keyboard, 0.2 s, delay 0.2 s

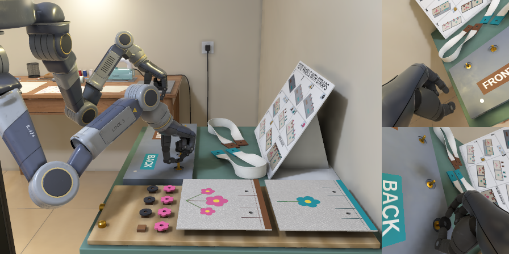R -40 436 1044, 9 99 -8, 68 0 74, 13, tips 18 27 107, 18 65 108, 6 45 63, -10 42 56, -22 42 51. L -133 345 1468, 1 100 0, -100 1 4, 10, tips 16 -29 125, 15 -64 126, 7 -44 74, -10 -41 66, -22 -39 60. Base. Camera 473, 0 30 95, 100 1 0

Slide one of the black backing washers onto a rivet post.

R> f8 x13 L> x1
